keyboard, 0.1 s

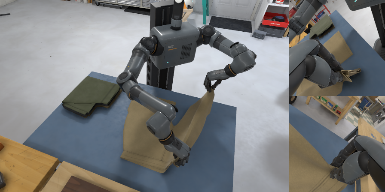R 154 785 421, 2 100 0, 87 -1 -48, 1, tips 16 35 124, 24 52 125, 6 53 126, -13 48 121. L 360 687 779, 0 100 0, 95 0 -32, 0, tips 14 -37 124, 24 -50 125, 6 -52 125, -13 -48 121. Base. Camera 1701, 0 70 72, 100 0 0

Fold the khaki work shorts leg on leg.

R> x1
